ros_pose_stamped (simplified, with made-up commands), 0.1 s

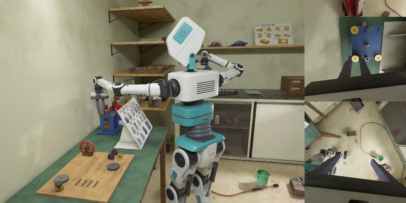R 300 -400 339, 0 0 -100, 0 -100 0, 128. L 606 438 169, 0 0 -100, -63 -78 0, 26. Base. Camera -958 1050 659, 79 -56 -24, -58 -81 -2
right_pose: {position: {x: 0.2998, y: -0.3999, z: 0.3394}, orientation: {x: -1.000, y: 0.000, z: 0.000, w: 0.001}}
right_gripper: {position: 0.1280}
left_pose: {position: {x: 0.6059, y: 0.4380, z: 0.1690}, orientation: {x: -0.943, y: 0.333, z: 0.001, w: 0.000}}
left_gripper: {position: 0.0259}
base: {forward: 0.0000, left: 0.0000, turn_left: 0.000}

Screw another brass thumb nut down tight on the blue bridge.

right_pose: {position: {x: 0.2998, y: -0.4000, z: 0.3394}, orientation: {x: -1.000, y: 0.000, z: 0.000, w: 0.001}}
left_pose: {position: {x: 0.6059, y: 0.4378, z: 0.1692}, orientation: {x: -0.848, y: 0.530, z: 0.001, w: 0.000}}
left_gripper: {position: 0.0000}
base: {forward: 0.0000, left: -0.0001, turn_left: 0.000}
